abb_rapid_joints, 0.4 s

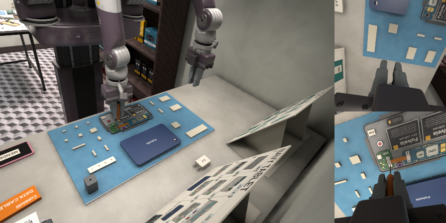R joints -19 41 30 96 3 11 -158, 406 -66 94, 0 1 -100, 11 99 1, 16. L joints 0 29 34 74 -1 42 -90, 514 201 217, 0 0 -100, -100 1 0, 14. Torso joints 868. Base. Camera 932 -361 578, -55 58 -60, 64 75 14
T_ROB_R: MoveAbsJ [-18.6,41.4,30.4,96.5,2.9,11.1,-157.9], vmax, fine, tool0;
T_ROB_R: g_MoveTo 16.1;
T_ROB_L: MoveAbsJ [0.3,29.1,34.2,74.1,-0.8,42.1,-90.3], vmax, fine, tool0;
T_ROB_L: g_MoveTo 14.2;
Set_torso [868.0];
Set_base [0.0,0.0,0.0];

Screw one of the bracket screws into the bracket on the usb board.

T_ROB_R: MoveAbsJ [-18.9,41.7,30.3,96.5,1.4,10.5,-101.9], vmax, fine, tool0;
T_ROB_R: g_MoveTo 9.0;
T_ROB_L: MoveAbsJ [0.3,29.1,34.2,74.0,-0.8,42.2,-90.3], vmax, fine, tool0;
Set_base [0.0,-0.1,0.0];
